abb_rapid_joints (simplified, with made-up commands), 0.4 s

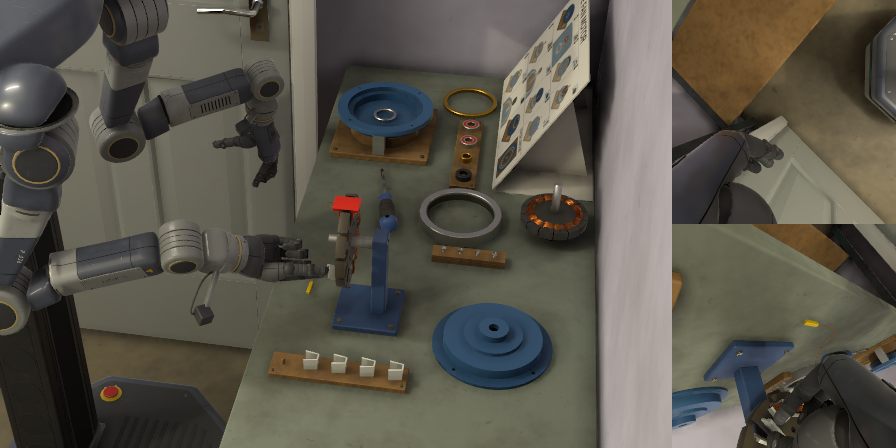R joints -16 -16 4 120 28 -43 -156, 457 -91 911, 100 7 0, -5 71 -70, 0, tips 14 35 124, 16 57 126, 6 43 75, -10 40 67, -22 39 60. L joints -42 -16 75 102 4 -101 -40, 184 422 744, -71 19 -68, -69 1 72, 96, tips 15 12 123, 21 -106 124, 4 -106 125, -12 -107 122, -28 -104 102. Torso joints 575. Base. Camera 720 -1450 2082, -14 78 -61, 99 17 0
T_ROB_R: MoveAbsJ [-16.3,-16.4,4.2,119.7,27.5,-43.3,-156.5], v10, fine, tool0;
T_ROB_R: g_MoveTo 0.4;
T_ROB_R: Set_thumb [13.9,35.1,124.0];
T_ROB_R: Set_index [15.8,57.5,125.7];
T_ROB_R: Set_middle [6.2,43.4,74.6];
T_ROB_R: Set_ring [-9.9,40.2,66.6];
T_ROB_R: Set_little [-21.7,38.8,60.0];
T_ROB_L: MoveAbsJ [-42.0,-16.2,75.0,102.2,3.8,-100.8,-39.8], v10, fine, tool0;
T_ROB_L: g_MoveTo 96.0;
T_ROB_L: Set_thumb [15.1,12.0,123.1];
T_ROB_L: Set_index [21.1,-105.7,124.2];
T_ROB_L: Set_middle [4.0,-106.2,125.3];
T_ROB_L: Set_ring [-12.5,-106.9,121.5];
T_ROB_L: Set_little [-28.1,-104.4,102.2];
Set_torso [574.6];
Set_base [0.0,0.0,0.0];

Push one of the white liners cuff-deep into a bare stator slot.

T_ROB_R: MoveAbsJ [-16.5,-16.3,4.5,119.6,27.8,-43.4,-156.8], v10, fine, tool0;
T_ROB_R: g_MoveTo 2.3;
T_ROB_R: Set_thumb [15.0,33.8,124.7];
T_ROB_R: Set_index [15.7,57.9,125.8];
T_ROB_R: Set_middle [6.1,43.4,74.7];
T_ROB_R: Set_ring [-10.1,40.6,66.3];
T_ROB_R: Set_little [-21.1,39.0,59.3];
T_ROB_L: MoveAbsJ [-42.1,-16.1,75.2,102.2,3.8,-100.9,-39.8], v20, fine, tool0;
Set_base [0.9,0.1,0.1];
